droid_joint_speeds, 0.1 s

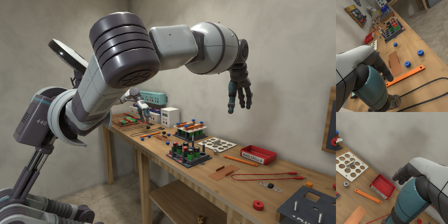R joints 59 118 -21 103 115 -54 2, 583 -636 312, 0 0 -100, 100 0 0, 119, tips 21 -14 152, 30 130 154, 6 130 155. L joints 114 56 -76 102 119 -67 -55, 692 162 102, 4 -13 -99, 8 99 -13, 22, tips 22 -29 153, 23 -87 154, 9 -54 92. Torso joints 343. Base. Camera -193 -966 464, 70 69 -20, 70 -72 -3

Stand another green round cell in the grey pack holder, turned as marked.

[0.02, 0.01, 0.02, -0.02, 0.03, -0.03, -0.01, 0.00, 0.000, 0.000, 0.000, 0.000, 0.000, 0.000, 0.000, 0.000, 0.000, -0.04, 0.38, 0.09, -0.10, 0.08, -0.01, -0.65, 0.82, 0.000, 0.000, 0.000, 0.000, 0.000, 0.000, 0.000, 0.000, 0.000, -0.021, 0.000, 0.000, 0.00]
